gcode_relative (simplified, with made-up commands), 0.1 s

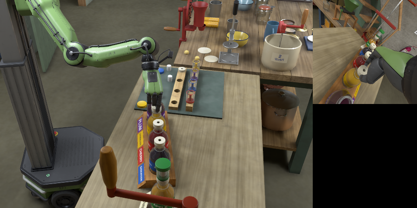R 506 -583 182, 0 0 -100, -2 -100 0, 18, tips 14 24 124, 15 69 125, 6 45 63, -10 43 56. Base. Camera 365 -1597 941, 11 80 -59, 99 -14 -1

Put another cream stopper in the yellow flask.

G91 G1 X0.0 Y0.0 Z0.0 A0.0 B0.0 C0.0 S2.7
